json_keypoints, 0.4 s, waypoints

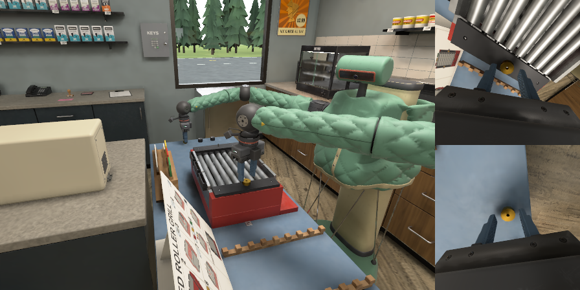R 840 -545 30, 0 0 -100, -1 -100 0, 46. L 738 234 185, 0 0 -100, -93 -36 0, 44. Base. Camera 1038 898 613, -26 -88 -40, -96 28 0
{"right": {"points": [839.7, -545.1, 149.8, 840.1, -512.0, 29.9, 839.8, -577.9, 29.8]}, "left": {"points": [738.4, 233.5, 305.0, 707.9, 222.2, 185.1, 768.1, 245.2, 184.9]}, "base": [0.0, 0.0, 0.000]}

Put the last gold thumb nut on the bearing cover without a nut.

{"right": {"points": [839.5, -545.4, 136.4, 840.0, -512.3, 16.4, 839.7, -578.2, 16.3]}, "left": {"points": [738.3, 233.6, 305.0, 707.8, 222.1, 185.1, 768.0, 245.2, 184.9]}, "base": [0.1, 0.0, 0.000]}
